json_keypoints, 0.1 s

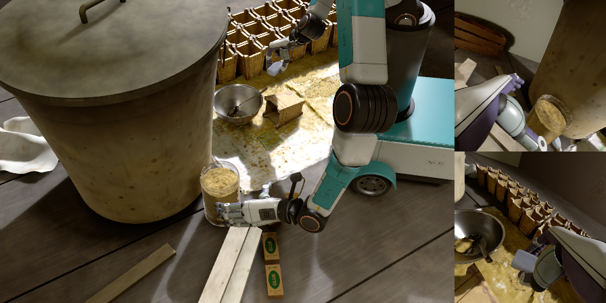R 365 -222 151, 11 17 -98, 85 -52 1, 35, tips 15 19 122, 24 68 123, 7 69 123, -8 29 66, -17 31 58. L 358 421 202, 56 -71 -43, -79 -61 0, 93, tips 15 32 109, 21 -125 104, 4 -126 109, -13 -126 105, -30 -120 82. Camera 183 1193 1204, 18 -67 -72, -98 -22 -4
{"right": {"points": [351.4, -241.8, 268.7, 342.0, -207.3, 151.0, 388.5, -236.0, 151.5], "thumb": [14.6, 18.8, 122.1], "index": [23.6, 68.1, 123.3], "middle": [6.6, 68.7, 122.5], "ring": [-8.1, 29.1, 66.0], "little": [-16.9, 31.0, 58.2]}, "left": {"points": [291.1, 506.7, 252.7, 313.2, 386.2, 201.6, 402.4, 455.7, 201.5], "thumb": [15.2, 31.8, 109.0], "index": [21.2, -124.5, 104.0], "middle": [4.3, -126.1, 108.6], "ring": [-12.9, -126.5, 105.1], "little": [-30.5, -120.1, 82.0]}}

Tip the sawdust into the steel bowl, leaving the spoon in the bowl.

{"right": {"points": [335.2, -218.6, 273.9, 326.3, -191.1, 155.8, 362.9, -206.4, 156.1], "thumb": [15.2, 27.8, 120.6], "index": [22.8, 62.5, 122.4], "middle": [6.3, 65.1, 121.1], "ring": [-7.9, 29.6, 64.8], "little": [-16.0, 31.0, 59.0]}, "left": {"points": [291.1, 506.9, 252.7, 313.1, 386.4, 201.6, 402.4, 455.9, 201.6], "thumb": [15.3, 31.9, 109.0], "index": [21.2, -124.8, 103.6], "middle": [4.3, -125.8, 108.8], "ring": [-12.8, -126.3, 105.2], "little": [-30.2, -120.4, 81.9]}}
